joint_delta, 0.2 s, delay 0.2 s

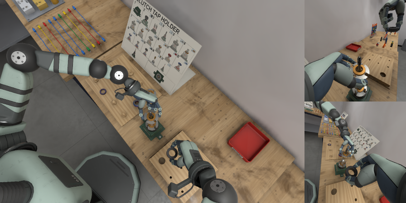R joints 170 66 38 107 54 -50 -55, 403 -253 269, -25 37 -90, 83 56 0, 17, tips 14 19 104, 13 60 106, 5 38 53, -8 37 47. L joints 122 19 55 92 0 -28 -13, 474 -101 179, -48 -52 -70, -73 69 -1, 35, tips 13 -7 104, 12 -71 105, 6 -38 53, -8 -36 47. Torso joints 638. Base. Camera 325 -253 847, 28 26 -93, 63 -77 -3

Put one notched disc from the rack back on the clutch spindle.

R500500500500500500500485t501520495i503480494m500500500r500500500 L486500497498489497489485t500484499i501516499m500500500r500501501 B500500500
